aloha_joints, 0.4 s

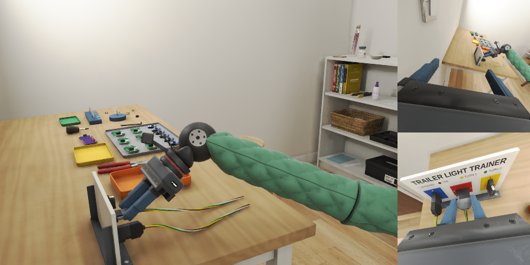R joints 5 27 11 101 60 -66 140, 775 -462 862, 68 45 -59, 55 -83 1, 32. L joints 11 17 -10 122 65 -61 151, 710 74 1056, 51 -83 -22, -85 -53 4, 110. Torso joints 774. Camera 520 160 1233, 15 -94 -30, -99 -15 -3
[0.201, 0.294, -0.182, 2.131, 1.128, -1.058, 2.628, 1.00, 0.093, 0.469, 0.195, 1.760, 1.051, -1.160, 2.439, 0.29, 0.774]

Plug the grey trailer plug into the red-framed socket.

[0.200, 0.294, -0.182, 2.133, 1.127, -1.058, 2.628, 1.00, 0.088, 0.470, 0.198, 1.764, 1.055, -1.161, 2.438, 0.45, 0.774]
